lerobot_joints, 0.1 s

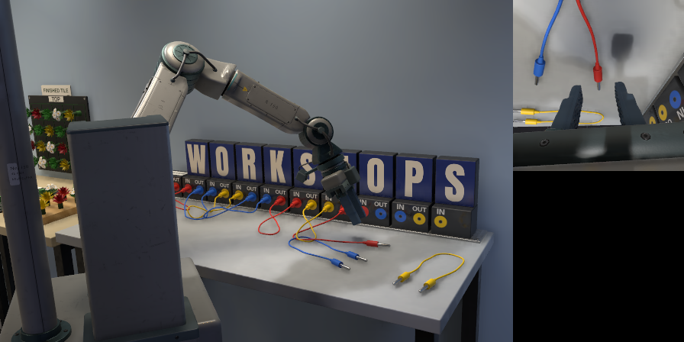R joints 25 51 -59 103 32 35 39, 209 -539 952, -29 -34 -89, 76 -65 1, 38. Torso joints 543. Base. Camera -927 18 1371, 94 -26 -23, -28 -96 -5
{"j1.pos": 24.7, "j2.pos": 50.6, "j3.pos": -58.8, "j4.pos": 103.4, "j5.pos": 32.3, "j6.pos": 34.8, "j7.pos": 39.3, "grip.pos": 34, "t1.pos": 543.5, "forward.pos": 0.0, "left.pos": 0.0, "turn_left.pos": 0.0}

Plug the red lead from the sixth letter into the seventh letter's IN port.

{"j1.pos": 27.9, "j2.pos": 53.0, "j3.pos": -56.9, "j4.pos": 101.8, "j5.pos": 33.7, "j6.pos": 33.7, "j7.pos": 39.4, "grip.pos": 34, "t1.pos": 543.4, "forward.pos": 0.0, "left.pos": 0.0, "turn_left.pos": 0.0}
